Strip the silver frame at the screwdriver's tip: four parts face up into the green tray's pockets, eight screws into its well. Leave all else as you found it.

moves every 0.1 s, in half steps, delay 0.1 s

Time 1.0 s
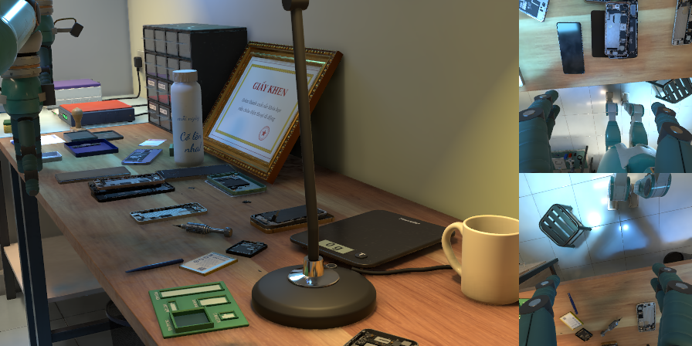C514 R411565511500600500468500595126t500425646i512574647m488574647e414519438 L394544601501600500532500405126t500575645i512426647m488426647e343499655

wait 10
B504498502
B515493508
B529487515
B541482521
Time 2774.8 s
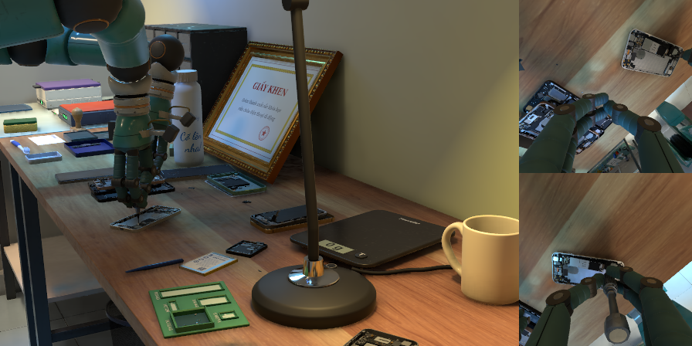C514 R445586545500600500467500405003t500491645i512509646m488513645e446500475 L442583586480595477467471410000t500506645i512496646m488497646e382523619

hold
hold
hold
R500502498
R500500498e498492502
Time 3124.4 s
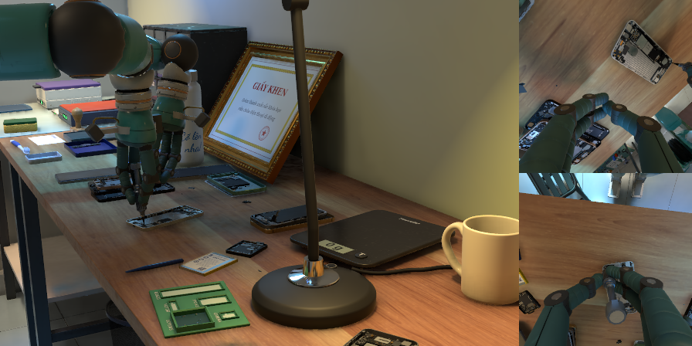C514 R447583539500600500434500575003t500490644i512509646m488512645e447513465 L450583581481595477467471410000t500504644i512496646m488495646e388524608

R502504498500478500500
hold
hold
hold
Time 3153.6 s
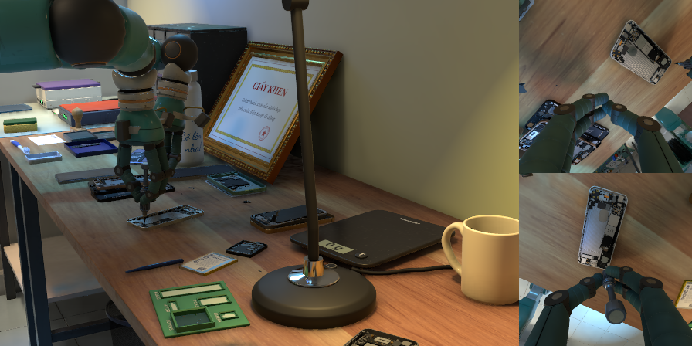C514 R447583540500600500594500467003t500490644i512509646m488512645e447510467 L450583581481595477467471410000t500504644i512496646m488495646e388524608

R496504499498388500500
R496504499500390502500
R498504498500390502500e500500498
R497504496500390500500
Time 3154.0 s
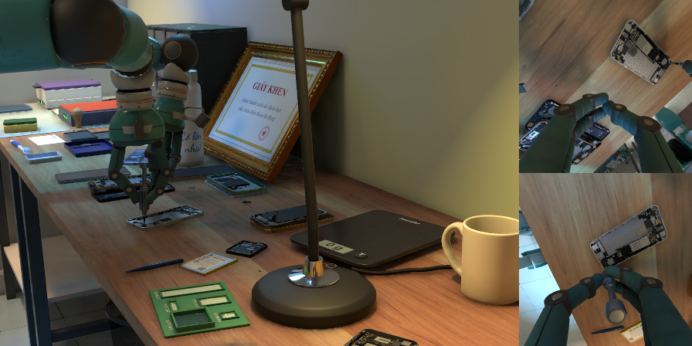C514 R447583540500600500589500545003t500490644i512509646m488512645e448510467 L450583581481595477467471410000t500504644i512496646m488495646e388524609

R497504496500390500500
R497504496498390500500
R500504498498390500500e500500500
R500504498500398500500
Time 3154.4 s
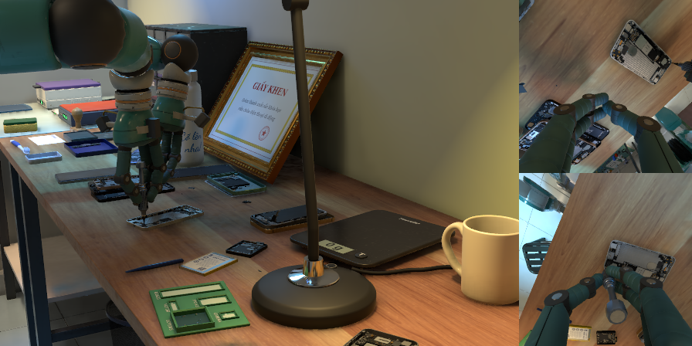C514 R446583540500600499530500595003t500490644i512509646m488512645e447510467 L450583581481595477467471410000t500504644i512496646m488495646e388524609

R500500500500434500500
hold
R500500500t500517491i500490496m500482492
Rt500513494i500493498m500485494
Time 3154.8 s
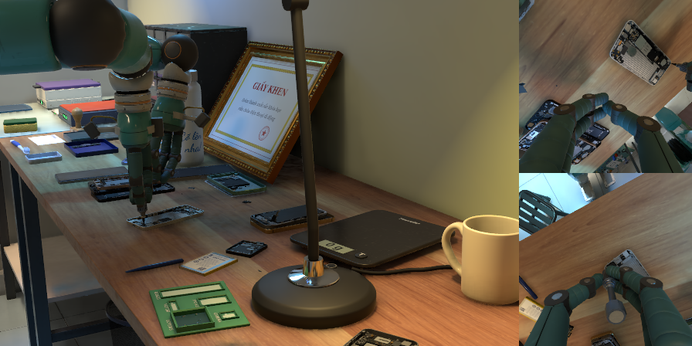C514 R446583539500600500491500600003t500490644i512509646m488512645e447511467 L450583581481595477467471410000t500504644i512496646m488495646e388524609

Ri500493497
R500494500
R500490500
hold
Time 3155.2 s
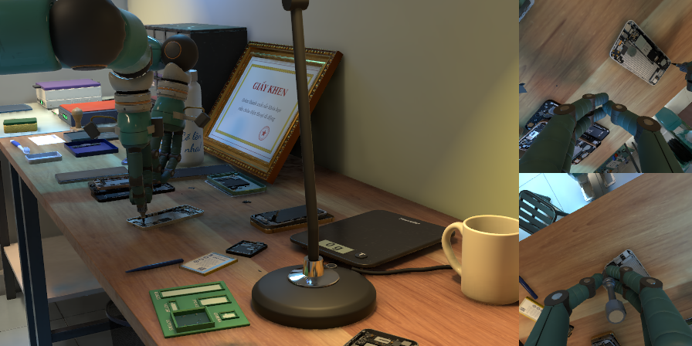C514 R446583539500600499491501600004t500489645i512509646m488512646e447510466 L450583581481595477467471410000t500504644i512496646m488495646e388524609

hold
R498500500
R498500502
R498502502
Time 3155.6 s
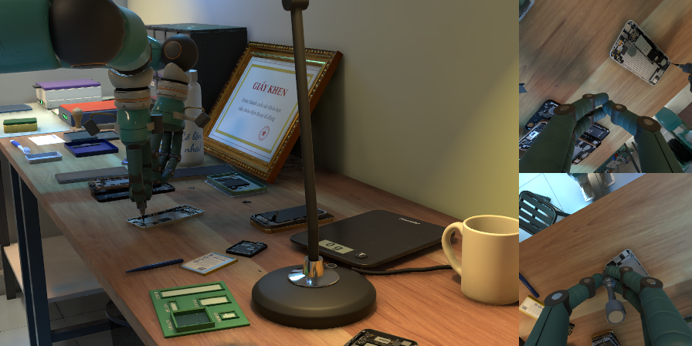C514 R446582540500600500491500600004t500489645i512509646m488512646e447510467 L450583581481595477467471410000t500504644i512496646m488495646e388524608

hold
R500504500
R500504500
R500506500
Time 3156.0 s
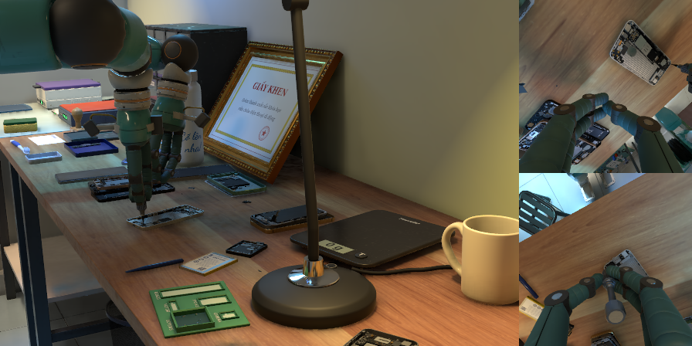C514 R446583540500600500491500600004t500489645i512509646m488512646e447510467 L450583581481595477467471410000t500504644i512496646m488495646e388524608

hold
Rt500515493i500492497m500484493
Rt500517492i500490496m500482492
Rt500519490i500489495m500481491
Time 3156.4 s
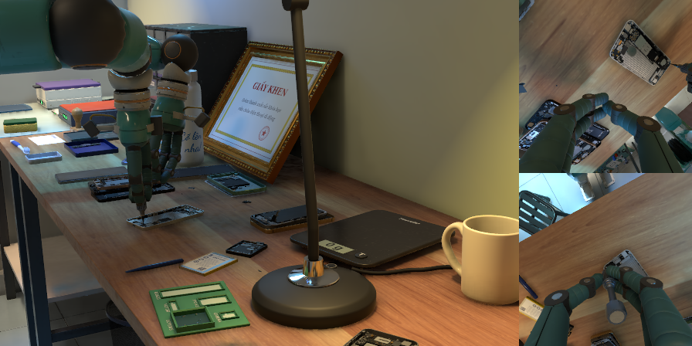C514 R446583540500600500491500600004t500490645i512509646m488512646e447510467 L450583581481595477467471410000t500504644i512496646m488495646e388524608

Rt500520489i500488494m500480490
hold
Ri500488495
R500502500
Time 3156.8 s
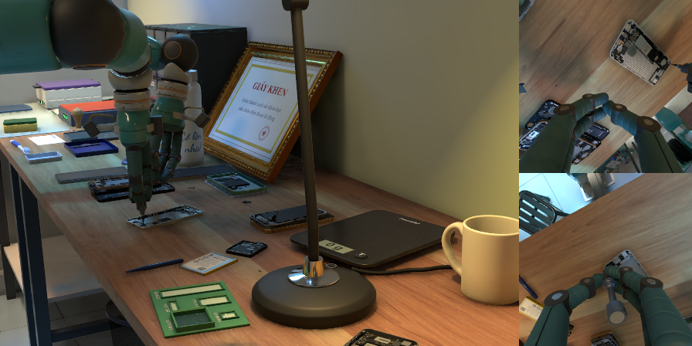C514 R446583540500600500491500600003t500490644i512509646m488512645e447510467 L450583581481595477467471410000t500504644i512496646m488495646e388524608

R500496500
hold
R500496500t500516492i500491496m500483492
R500500500t500513494i500493497m500485493
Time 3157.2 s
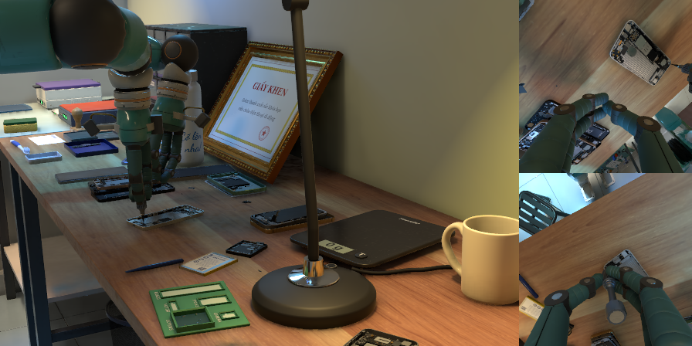C514 R446582540500600499491501600003t500490644i512509646m488512645e447510467 L450583581480595477467471410000t500504644i512496646m488495646e388524608

hold
R500504500
R500504500
R500504500
R500506500
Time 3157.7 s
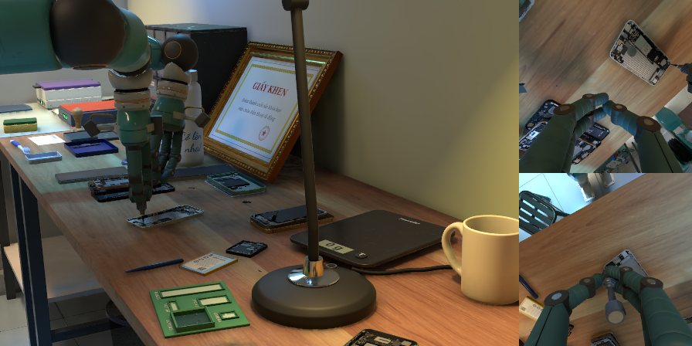C514 R446583540500600500491500600004t500489645i512509646m488512645e448510467 L450583581481595477467471410000t500504644i512496646m488495646e388524609

Rt500515493i500492497m500483493
Rt500518491i500490496m500482492
Rt500520490i500488495m500480491
Rt500520489
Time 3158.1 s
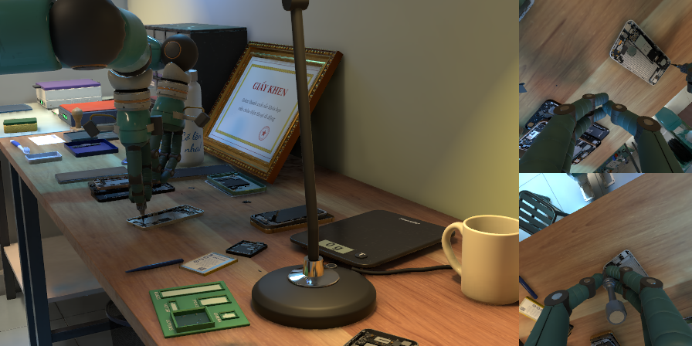C514 R446583540500600500491500600004t500490645i512509646m488512645e448511467 L450583581481595477467471410000t500504644i512496646m488495646e388524609

hold
hold
R500504498500470502500
R500504498500440502500e500496498
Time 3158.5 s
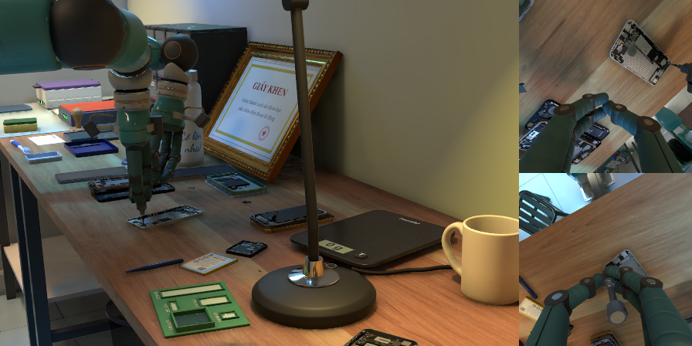C514 R446583540500600500489500599003t500490644i512509646m488512645e448511467 L450583581481595477467471410000t500504644i512496646m488495646e388524608

R502504498500420500500
R502504498500408500500
R501504496498400500500
R502504498498398500500e500500500
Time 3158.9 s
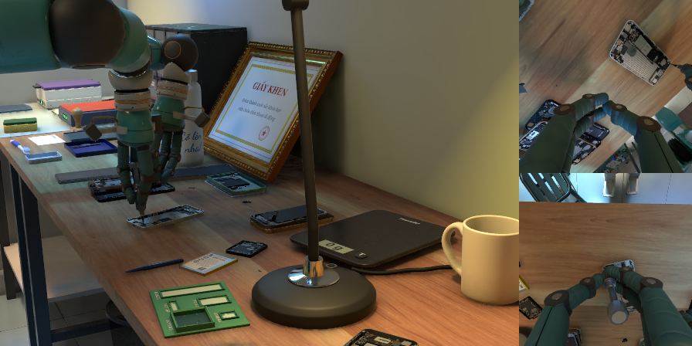C514 R446583540500600500434500575003t500490644i512509646m488512646e447511466 L450583581481595477467471410000t500504644i512496646m488495646e388524608

R502504498500400500500
R502504498500406500500
R502504498500440500500
R502504500500476500500
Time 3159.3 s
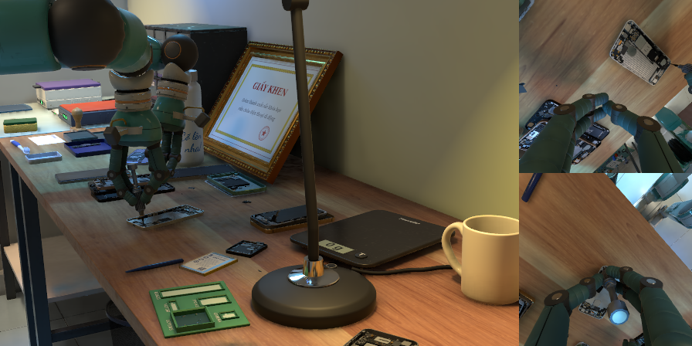C514 R446583539500600500403500522003t500490644i512509646m488512646e447511466 L450583581481595477467471410000t500504644i512496646m488495646e388524608

hold
hold
R500504500
hold
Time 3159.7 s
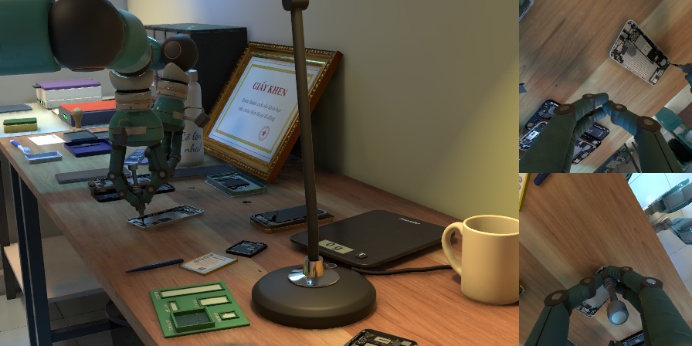C514 R446583539500600500401500512003t500490644i512509646m488512646e447511466 L450583581481595477467471410000t500504644i512496646m488495646e388524608

hold
hold
hold
hold
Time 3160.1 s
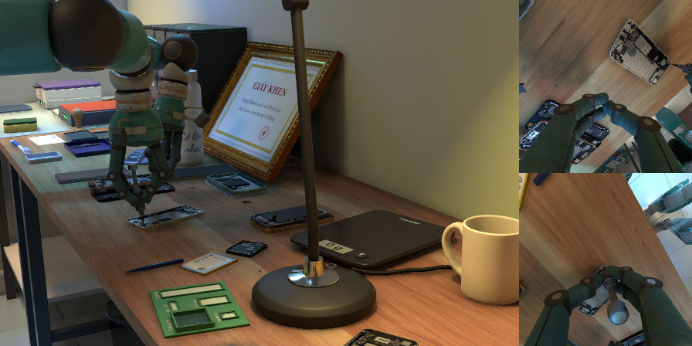C514 R446583539500600500401500512003t500490644i512509646m488512646e447511466 L450583581481595477467471410000t500504644i512496646m488495646e388524608

hold
hold
hold
hold
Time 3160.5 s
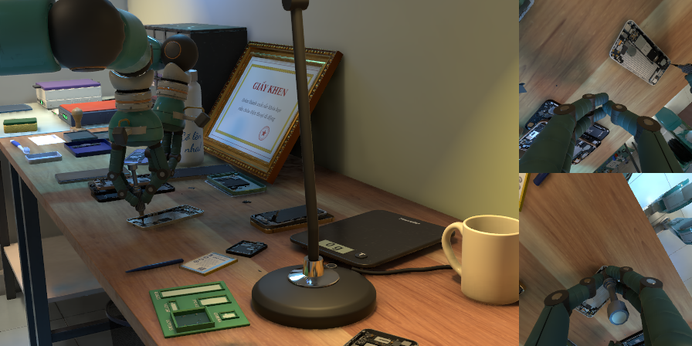C514 R446583539500600500401500512003t500490644i512509646m488512646e447511466 L450583581481595477467471410000t500504644i512496646m488495646e388524608

R502504500500472500500
R502504500500442500500e500496500
R502504500498420500500
R504504501498408500500
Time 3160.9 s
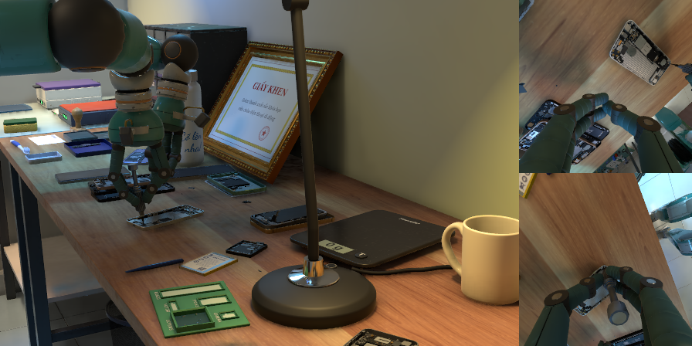C514 R447583539500600500401500485003t500490644i512509646m488512646e447510466 L450583581481595477467471410000t500504644i512496646m488495646e388524608

R504504501500402502500
R502504502500400502500e500500500
R502504502500400500500
R500504502500406500500
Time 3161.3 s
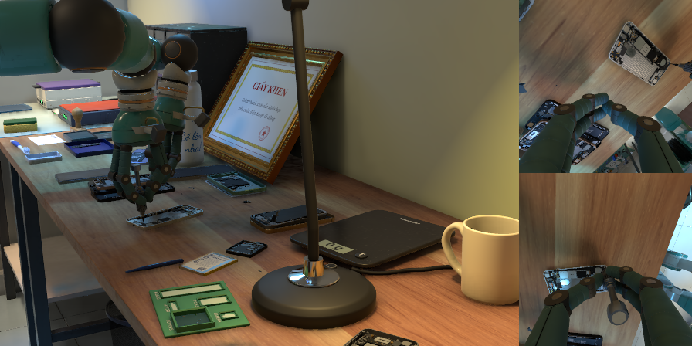C514 R447583540500600500435500424003t500490644i512509646m488512646e447511466 L450583581481595477467471410000t500504644i512496646m488495646e388524609

R500504500500440500500t500519491m500479490
R500504500
R500504500500496500500
hold
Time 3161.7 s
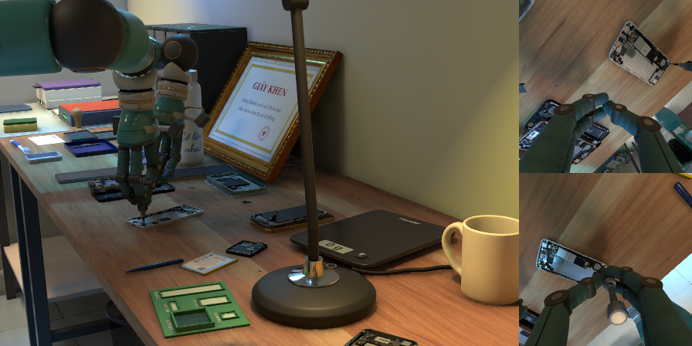C514 R448583540500600500465500406003t500490645i512509646m488512646e448511466 L450583581481595477467471410000t500504644i512496646m488495646e388524609

hold
hold
R500500500
R500496500
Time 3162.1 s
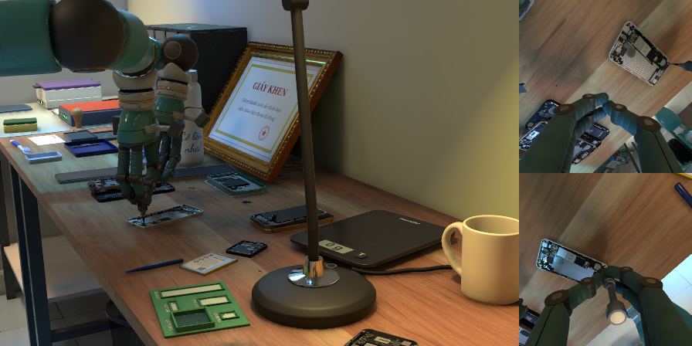C514 R448583540500600500466500406003t500490645i512509646m488512646e448511466 L450583581481595477467471410000t500504644i512496646m488495646e388524608

R500496500
R498496502t500514493i500492497m500483492
Rt500513494i500493497m500484493
R500502500
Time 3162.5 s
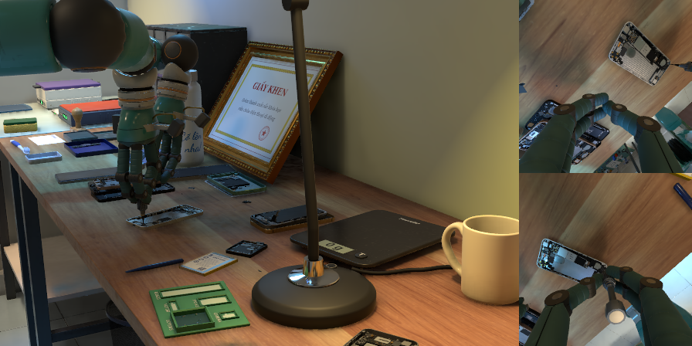C514 R447582540500600500466500406004t500490645i512509646m488512646e448511466 L450583581481595477467471410000t500504644i512496646m488495646e388524608

R500504500
R500506500
R500504500
R500504500
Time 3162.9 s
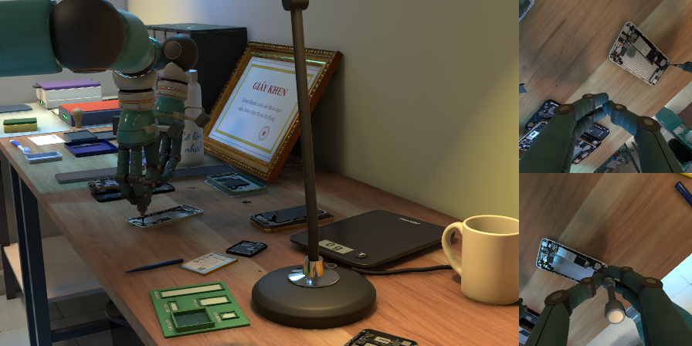C514 R447583540500600500466500406004t500490645i512509646m488512646e448512467 L450583581481595477467471410000t500504644i512496646m488495646e388524608

hold
hold
R500498500t500517492i500490496m500482492
R500494500t500519490i500489495m500480490
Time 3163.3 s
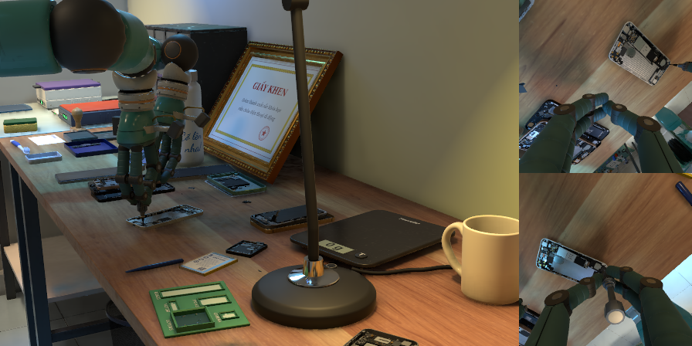C514 R447583540500600500466500406004t500490645i512509646m488512646e448512467 L450583581481595477467471410000t500504644i512496646m488495646e388524608

R502494500t500517491i500490495m500481491
Rt500513494i500493497m500484493
hold
R500502500
R500504500
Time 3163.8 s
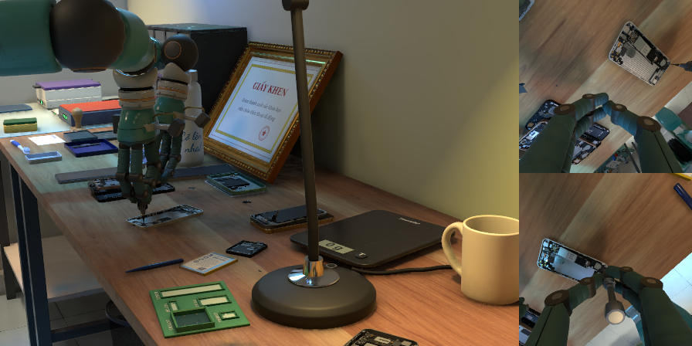C514 R448582540500600500466500406004t500490645i512509646m488512646e448511466 L450583581481595477467471410000t500504644i512496646m488495646e388524608

R500506500
hold
R500504500
Rt500516492i500491496m500483492
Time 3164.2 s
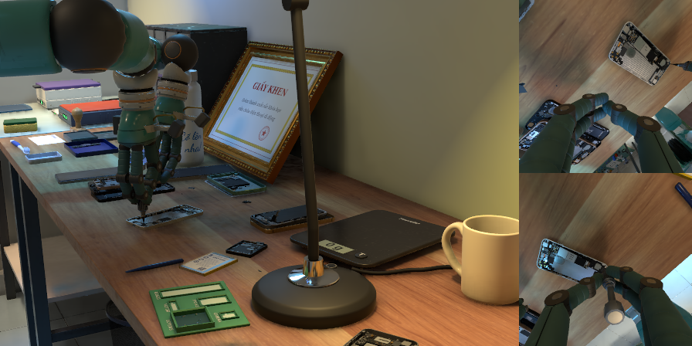C514 R448583540500600500466500406004t500490645i512509646m488512646e448512466 L450583581481595477467471410000t500504644i512496646m488495646e388524608

R500504500t500518491i500490496m500481491
Rt500520489i500488495m500479490
hold
hold
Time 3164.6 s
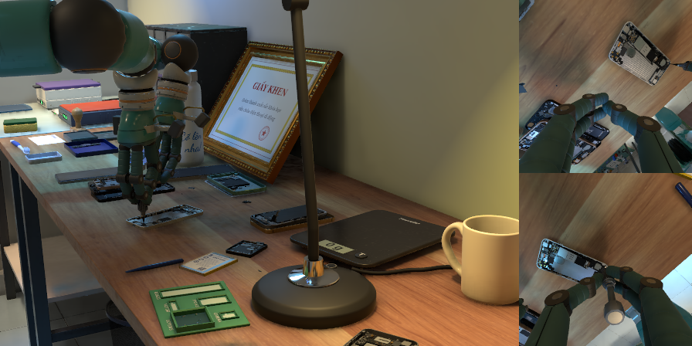C514 R448583540500600500466500406003t500490645i512509646m488512645e448512467 L450583581481595477467471410000t500504644i512496646m488495646e388524608

hold
hold
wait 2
R500500500
R500496500
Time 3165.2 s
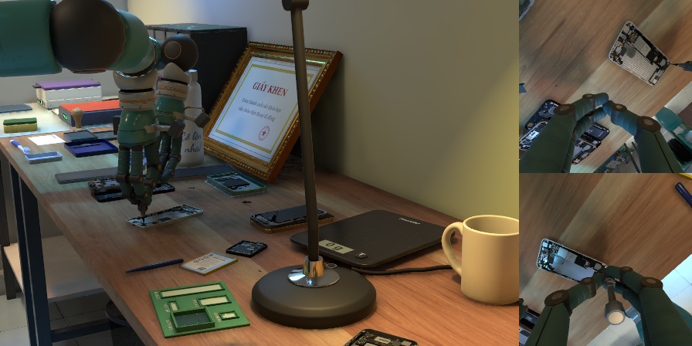C514 R448583540500600500466500406003t500490645i512509646m488512645e448512467 L450583581481595477467471410000t500504644i512496646m488495646e388524608

R500496500
Rt500514493i500492497m500483492
Rt500513494i500493497m500484493
R500502500
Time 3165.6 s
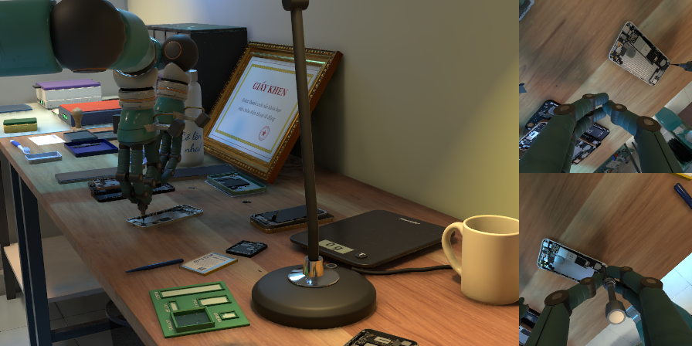C514 R448582540500600500466500406004t500490645i512509646m488512646e448511466 L450583581481595477467471410000t500504644i512496646m488495646e388524608

R500504500
R500506500
hold
R500506500
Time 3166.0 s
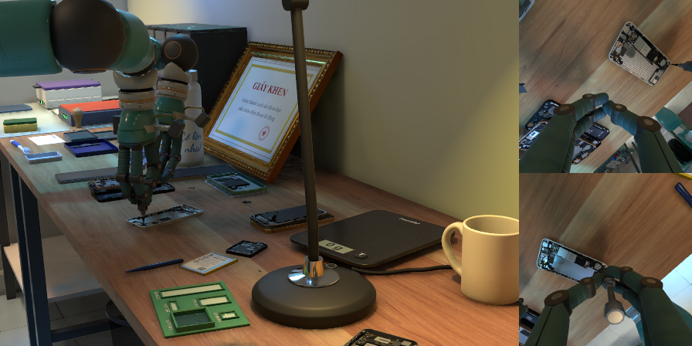C514 R448583540500600500466500406004t500489645i512509646m488512646e448512467 L450583581481595477467471410000t500504644i512496646m488495646e388524608

Rt500516492i500492496m500483492
Rt500518491i500490496m500481491
Rt500520489i500488495m500479490
R500504500
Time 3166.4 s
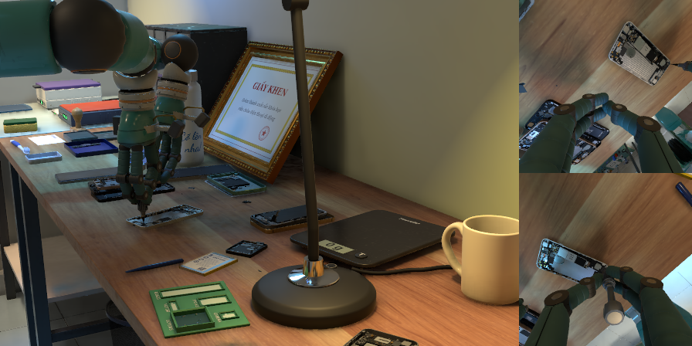C514 R448583540500600500466500406004t500490645i512509646m488512645e448512467 L450583581481595477467471410000t500504644i512496646m488495646e388524608

hold
hold
R500502500
R500500500
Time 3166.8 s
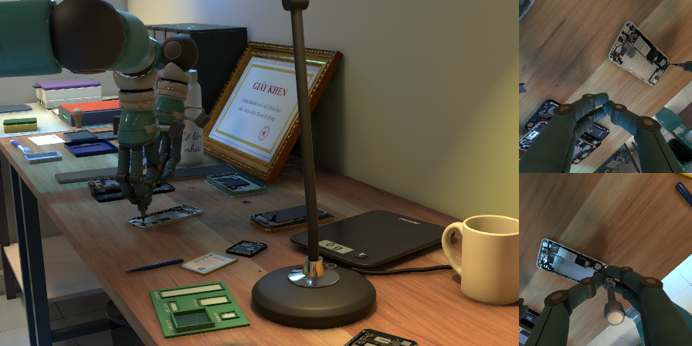C514 R448583540500600500466500406003t500490645i512509646m488512645e448512467 L450583581481595477467471410000t500504644i512496646m488495646e388524608

R500498500
R500496500t500517491i500490496m500481491e500492500
R500492500t500513494i500494498m500484493e500490498
R500488500e500492498
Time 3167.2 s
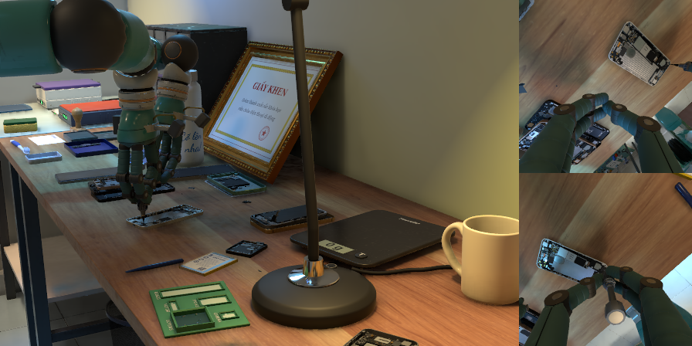C514 R448582540500600500466500406004t500490645i512509646m488512645e448511467 L450583581480595477467471410000t500504644i512496646m488495646e388524609

R500486500500506500500e500492498
R500492498500542500500i500493497e500494498
R500496498500580500500e500496498
R498498498500598500500
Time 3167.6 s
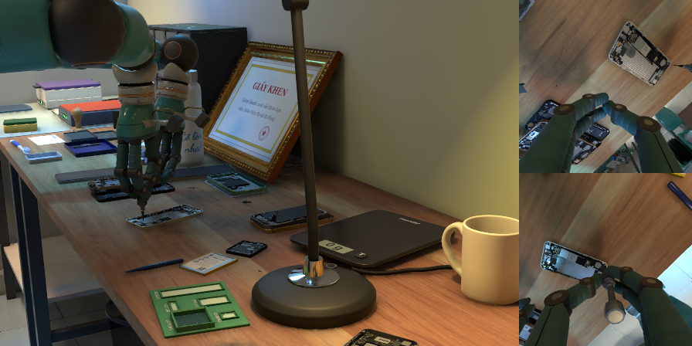C514 R448580540500600500447500415004t500489645i512509646m488512645e447509466 L450583581481595477467471410000t500504644i512496646m488495646e388524609

R498500498500602500500t500516492i500492496m500483492
R498500498500604500500t500518491i500490496m500481491e500498498
R498500498500604500500t500520489i500488495m500480490
R498500500500602500500e499490504
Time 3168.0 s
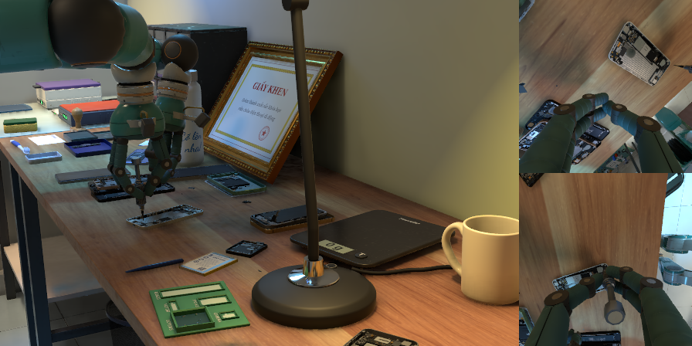C514 R447580540500600500403500474004t500490645i512509646m488512645e447509466 L450583581481595477467471410000t500504644i512496646m488495646e388524609

R498502500500602500500
R498500500500604500500
R496502501500604500500
R498498502500602500500
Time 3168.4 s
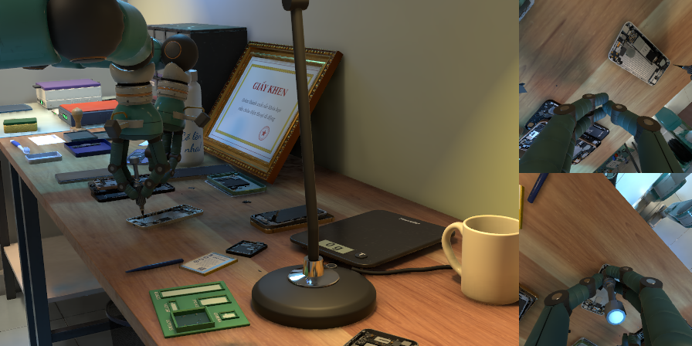C514 R447580540500600500412500548003t500490645i512509646m488512645e447509466 L450583581480595477467471410000t500504644i512496646m488495646e388524608

R498500502500602500500e500494500
R498500502500604500500
R498500502500604500500
R498498502500604500500
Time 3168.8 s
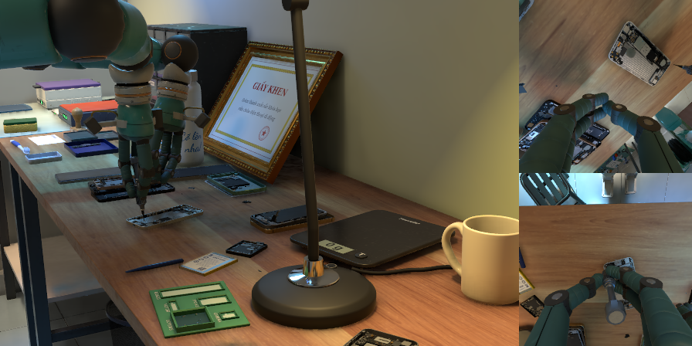C514 R446580540500600500461500592003t500490645i512509646m488512645e447508467 L450583581480595477467471410000t500504644i512496646m488495646e388524608

R498500502500596500500e500496500
R500500502500560500500
R500500500500522500500
Rt500517491i500490496m500481491
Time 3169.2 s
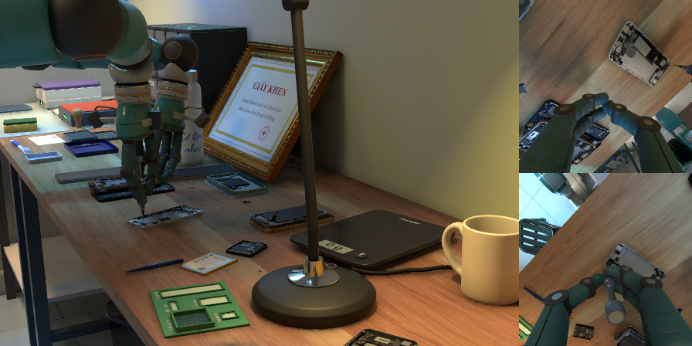C514 R446580540500600499524501597003t500490645i512509646m488512645e447508467 L450583581481595477467471410000t500504644i512496646m488495646e388524609

Rt500513494i500494497m500484493
R500500500500508500500
R500500502500544500500
R501500504500582500500e499492504
